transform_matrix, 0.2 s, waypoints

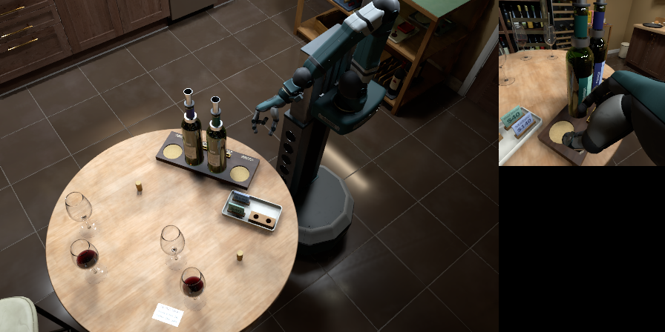R -19 -437 208, 36 -50 -78, -81 -58 0, 23, tips 15 20 125, 16 74 125, 6 44 74. Base. Camera 644 -1253 1451, -38 44 -81, 71 70 4
matrix: 0.457 -0.813 0.362 -0.019 -0.637 -0.583 -0.505 -0.437 0.621 0.000 -0.784 0.208; gripper: 0.023; thumb: 0.015 0.020 0.125; index: 0.016 0.074 0.125; middle: 0.006 0.044 0.074
base: 0.000 0.000 0.000

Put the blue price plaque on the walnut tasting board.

matrix: 0.457 -0.812 0.363 -0.019 -0.637 -0.583 -0.504 -0.437 0.621 0.000 -0.784 0.207; middle: 0.006 0.043 0.073
base: 0.061 -0.002 -0.059
